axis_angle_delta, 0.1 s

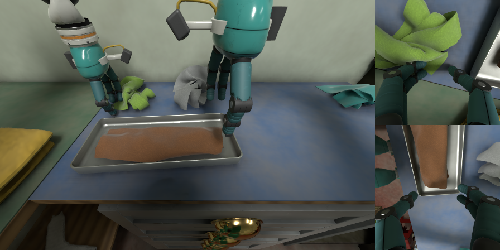R 383 -60 912, 0 0 -100, 100 4 0, 79, tips 0 -49 146, 12 48 147, -12 47 147. L 501 203 842, 6 0 -100, -98 -20 -6, 42, tips 0 30 146, 12 -29 146, -12 -29 147. Base. Head 0 43. Camera 191 0 1048, 73 0 -68, 0 -100 0

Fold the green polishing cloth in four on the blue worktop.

right position: 0.0 0.0 0.0; gripper: 7.9; thumb: 0.0 -0.1 0.0; index: 0.0 0.0 0.0; middle: 0.0 0.0 0.0
left position: 0.0 -0.1 -0.4; gripper: 4.2; thumb: 0.0 0.1 0.0; index: 0.0 0.0 0.0; middle: 0.0 0.0 0.0
